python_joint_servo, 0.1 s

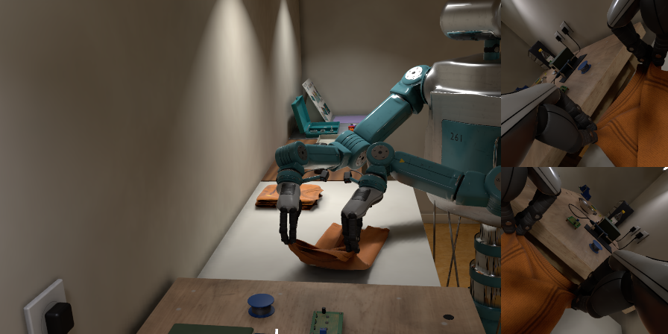R joints 58 9 -28 59 49 -61 -29, 667 -88 113, 13 12 -98, 70 69 18, 0, tips 16 39 125, 21 49 125, 4 46 125. L joints 58 2 -61 82 -2 -99 77, 580 35 113, 16 8 -98, -89 -41 -18, 0, tips 16 -38 124, 22 -50 126, 3 -48 125. Torso joints 312. Base. Camera 1317 905 609, -47 -85 -25, -86 50 -7
right.servo_j([1.021, 0.154, -0.487, 1.033, 0.853, -1.070, -0.500])
right.gripper.move(0.000)
right.move_thumb(0.016, 0.039, 0.125)
right.move_index(0.021, 0.049, 0.125)
right.move_middle(0.004, 0.046, 0.125)
left.servo_j([1.012, 0.035, -1.065, 1.428, -0.040, -1.727, 1.348])
left.gripper.move(0.000)
left.move_thumb(0.016, -0.038, 0.124)
left.move_index(0.022, -0.050, 0.126)
left.move_middle(0.003, -0.048, 0.125)
torso.move(0.312)
base.move(0.000, 0.000, 0.000)

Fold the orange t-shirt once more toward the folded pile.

right.servo_j([1.050, 0.142, -0.474, 1.020, 0.866, -1.062, -0.506])
right.move_thumb(0.021, 0.079, 0.102)
right.move_index(0.018, 0.022, 0.110)
right.move_middle(0.006, 0.034, 0.117)
left.servo_j([1.038, 0.045, -1.058, 1.446, -0.052, -1.735, 1.333])
left.move_thumb(0.020, -0.076, 0.103)
left.move_index(0.018, -0.022, 0.110)
left.move_middle(0.006, -0.035, 0.117)
